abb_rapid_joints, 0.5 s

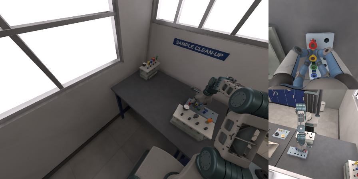R joints 13 -30 36 89 0 55 66, 641 93 73, 0 0 -100, 66 -75 0, 8, tips 0 -14 156, 13 0 157, 0 13 157, -14 0 157. Torso joints 584. Base. Camera -2 215 733, 49 44 -76, 67 -74 0
MoveAbsJ [12.8,-30.2,35.8,88.8,0.3,55.5,65.6], vmax, fine, tool0;
g_MoveTo 7.9;
Set_thumb [0.0,-13.9,155.9];
Set_index [12.6,0.0,156.8];
Set_middle [0.0,13.1,156.9];
Set_ring [-14.4,0.0,156.8];
Set_torso [584.1];
Set_base [0.0,0.0,0.0];

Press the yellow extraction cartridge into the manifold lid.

MoveAbsJ [12.7,-30.6,22.7,90.2,-0.6,63.8,66.9], vmax, fine, tool0;
g_MoveTo 0.0;
Set_thumb [0.0,15.4,134.9];
Set_index [-30.7,0.0,117.4];
Set_middle [0.0,-30.8,117.4];
Set_ring [28.4,0.0,119.3];
